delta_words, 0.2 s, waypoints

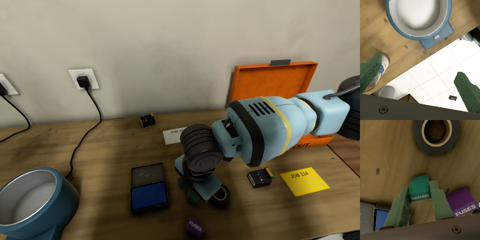R 39 459 191, 0 100 -1, 63 0 -78, 29. L -409 260 82, 0 100 0, 76 0 -65, 110. Base. Head -9 43. Camera 1311, 0 68 73, 100 0 0

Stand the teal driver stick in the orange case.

R right 1 up 28 away 2 tipaway 0 close 3 L right 0
